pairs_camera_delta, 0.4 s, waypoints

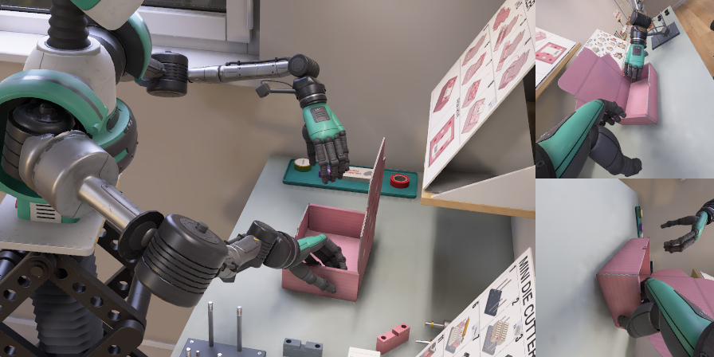R 117 201 1454, 66 69 29, 17 -51 84, 4, tips 12 38 124, 22 57 125, 4 56 125, -12 56 122, -27 56 109. L 112 -21 1653, 9 89 44, -29 -40 87, 77, tips 15 -1 124, 21 -93 125, 4 -92 125, -12 -92 122, -28 -94 108. Base. Camera 1704, 2 -88 -48

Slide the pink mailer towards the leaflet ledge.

R: position x=+0 y=+1 z=+1 rotation rx=+0.2 ry=-0.1 rz=+0.2 grip=+2 thumb thumb_x=+0 thumb_y=-2 thumb_z=+0 index index_x=+0 index_y=+1 index_z=+0 middle middle_x=+0 middle_y=+1 middle_z=+0 ring ring_x=+0 ring_y=+2 ring_z=+0 little little_x=-1 little_y=+1 little_z=+0 | L: position x=+0 y=+0 z=+0 grip=+1 thumb thumb_x=+0 thumb_y=+0 thumb_z=+0 index index_x=+0 index_y=+0 index_z=+0 middle middle_x=+0 middle_y=+0 middle_z=+0 ring ring_x=+0 ring_y=+0 ring_z=+0 little little_x=+0 little_y=+0 little_z=+0
